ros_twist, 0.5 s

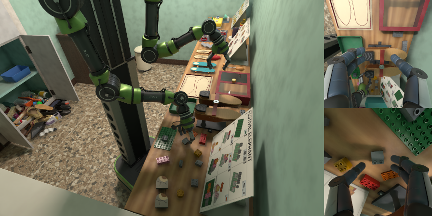R 396 35 44, 0 0 -100, -94 35 0, 57, tips 0 -38 145, 12 36 147, -12 36 147. L 342 400 290, -1 0 -100, 94 34 -1, 58, tips 0 38 145, 12 -37 147, -12 -37 147. Base. Camera 803 -517 869, -54 52 -66, 74 67 -8

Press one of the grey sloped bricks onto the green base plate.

right_twist: {linear: {x: -0.005, y: -0.006, z: -0.050}, angular: {x: 0.00, y: 0.00, z: 0.02}}
right_gripper: {position: 0.040}
right_thumb: {thumb_x: 0.000, thumb_y: 0.018, thumb_z: 0.000}
right_index: {index_x: 0.000, index_y: -0.018, index_z: 0.000}
right_middle: {middle_x: 0.000, middle_y: -0.018, middle_z: 0.000}
left_twist: {linear: {x: 0.000, y: 0.000, z: 0.000}, angular: {x: 0.00, y: 0.00, z: 0.00}}
left_gripper: {position: 0.058}
left_thumb: {thumb_x: 0.000, thumb_y: 0.000, thumb_z: 0.000}
left_index: {index_x: 0.000, index_y: 0.000, index_z: 0.000}
left_middle: {middle_x: 0.000, middle_y: 0.000, middle_z: 0.000}
cmd_vel: {linear: {x: 0.000, y: 0.000}, angular: {z: 0.000}}
